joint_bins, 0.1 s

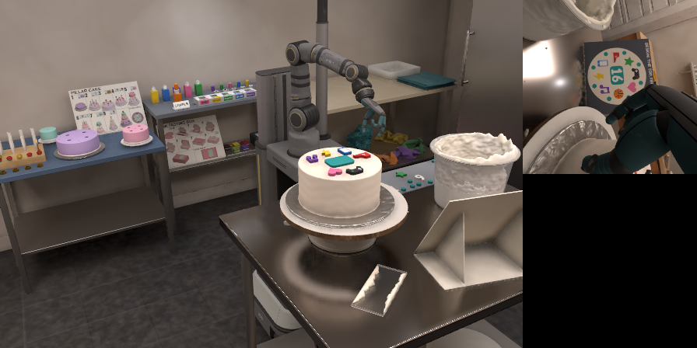R joints -22 -11 -11 113 -20 37 -10, 475 31 290, 16 -37 -92, 92 40 1, 29, tips 13 11 105, 13 68 106, 6 37 62. Torso joints 593. Base. Camera 1787 -978 895, -83 37 -42, 43 90 -4

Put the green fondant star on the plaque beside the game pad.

129 128 143 139 111 125 163 93 128 128 128 128 128 128 128 128 128 128 128 128 128
